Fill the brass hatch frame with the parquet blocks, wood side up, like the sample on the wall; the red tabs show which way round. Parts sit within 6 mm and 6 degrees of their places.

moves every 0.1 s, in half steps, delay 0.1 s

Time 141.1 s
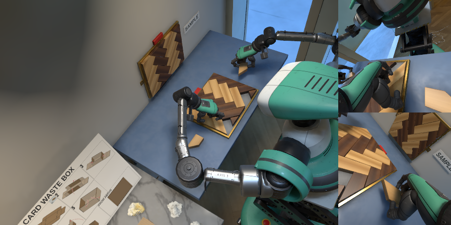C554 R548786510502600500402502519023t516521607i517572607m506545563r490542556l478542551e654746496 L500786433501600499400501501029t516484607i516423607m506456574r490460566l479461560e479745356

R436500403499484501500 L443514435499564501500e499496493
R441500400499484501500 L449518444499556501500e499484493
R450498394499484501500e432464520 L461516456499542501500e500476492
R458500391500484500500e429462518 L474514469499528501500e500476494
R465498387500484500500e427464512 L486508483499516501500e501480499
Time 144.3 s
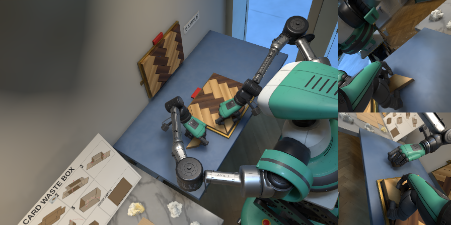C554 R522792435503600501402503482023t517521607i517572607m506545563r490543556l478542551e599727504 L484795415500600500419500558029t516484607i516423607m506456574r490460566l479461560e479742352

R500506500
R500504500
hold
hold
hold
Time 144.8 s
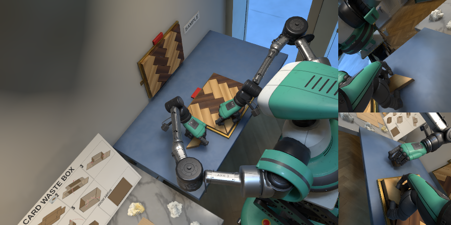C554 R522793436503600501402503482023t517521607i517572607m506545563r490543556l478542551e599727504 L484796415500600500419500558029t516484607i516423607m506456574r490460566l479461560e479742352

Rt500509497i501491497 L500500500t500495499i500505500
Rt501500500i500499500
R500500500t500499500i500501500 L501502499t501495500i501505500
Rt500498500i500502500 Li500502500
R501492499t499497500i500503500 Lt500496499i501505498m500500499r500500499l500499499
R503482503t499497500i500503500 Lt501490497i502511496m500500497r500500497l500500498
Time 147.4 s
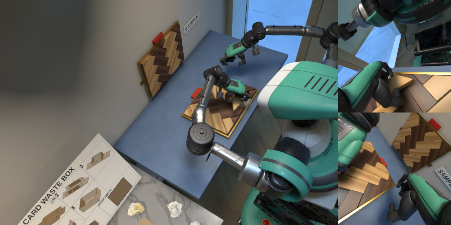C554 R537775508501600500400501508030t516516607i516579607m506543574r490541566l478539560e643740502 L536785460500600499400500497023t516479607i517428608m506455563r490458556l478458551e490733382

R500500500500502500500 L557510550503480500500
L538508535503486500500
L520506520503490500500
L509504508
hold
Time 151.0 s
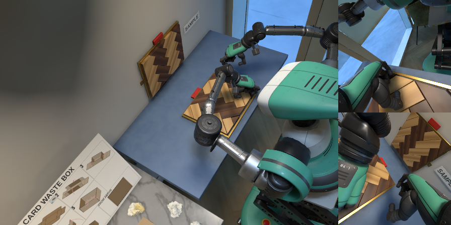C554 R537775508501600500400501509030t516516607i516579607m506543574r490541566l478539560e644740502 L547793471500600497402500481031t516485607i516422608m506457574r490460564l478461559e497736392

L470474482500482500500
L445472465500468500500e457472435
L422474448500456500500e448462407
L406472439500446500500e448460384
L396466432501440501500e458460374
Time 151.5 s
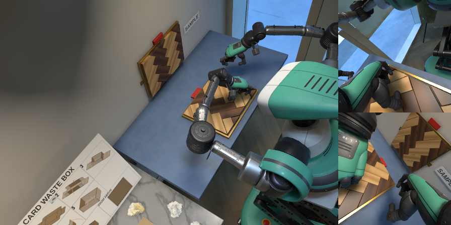C554 R537775508501600500400501509030t516516607i516579607m506543574r490541566l478539560e644740502 L536787464500600498408499461031t516485607i516422608m506457574r490460566l478461559e489730379

L392462430501438501500e471462370
L389460430501438501500e488462373
L390460429499438501500e499468381
L390454429499438501500e509472385
L395456433499440501500e516478398
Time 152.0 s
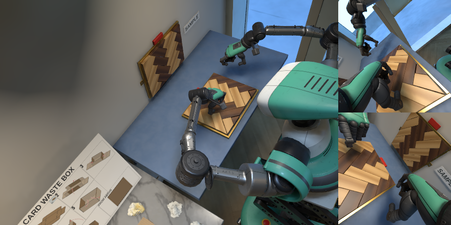C554 R537775508501600500400501509030t516516607i516579607m506543574r490541566l478539560e644740502 L507777446500600500444500417031t516485607i516422608m506457574r490460566l478461559e483720345

L403460439499444501500e519484415
L420472450499454501500e516494435
L440482464499466501500e514494457
L463492478499480501500
L482496490499490501500
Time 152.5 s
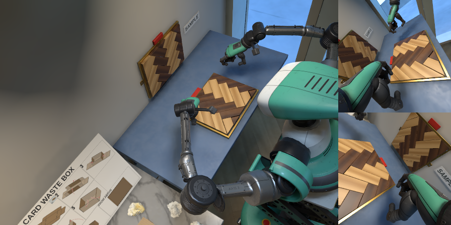C554 R537775508501600500400501509030t516516607i516579607m506543574r490541566l478539560e644740502 L485768431500600500486500401031t516485607i516422608m506457574r490460566l478461559e487717325

L493498496
hold
L500500500499500501500
hold
hold
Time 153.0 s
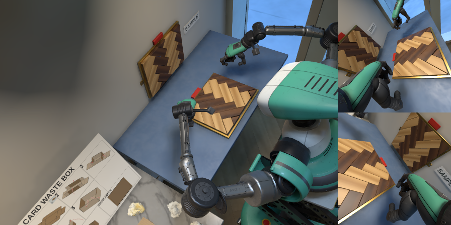C554 R537775508501600500400501509030t516516607i516579607m506543574r490541566l478539560e643740502 L482768430500600499491499400031t516485607i516422608m506457574r490460566l478461559e487717323

hold
hold
hold
hold
hold
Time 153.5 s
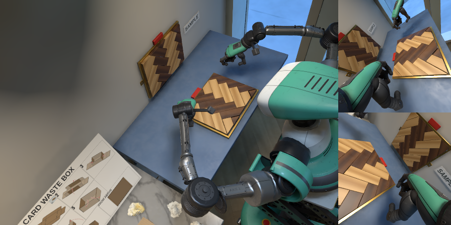C554 R537775508501600500400501509030t516516607i516579607m506543574r490541566l478539560e643740502 L482768430500600499491499400031t516485607i516422608m506457574r490460566l478461559e487717323

hold
hold
hold
hold
hold
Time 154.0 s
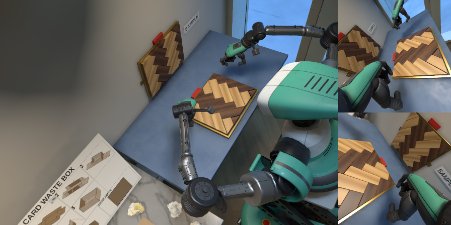C554 R537775508501600500400501509030t516516607i516579607m506543574r490541566l478539560e643740502 L482768430500600499491499400031t516485607i516422608m506457574r490460566l478461559e487717323

done
